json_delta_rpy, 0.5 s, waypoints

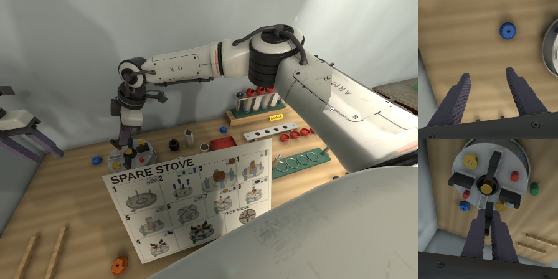R 561 113 999, 14 49 -86, -99 1 -16, 11. L 612 361 976, 0 0 -100, -12 -99 0, 60. Base. Head -24 49. Camera 142 -32 1367, 60 -27 -75, -41 -91 0

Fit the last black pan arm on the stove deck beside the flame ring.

{"right": {"position": {"x": 24.8, "y": 58.2, "z": -56.0}, "rotation": {"roll": -0.2, "pitch": -2.0, "yaw": -4.9}, "grip": 0.00}, "left": {"position": {"x": -0.2, "y": -0.1, "z": 0.1}, "rotation": {"roll": -0.1, "pitch": 0.0, "yaw": 0.0}}}
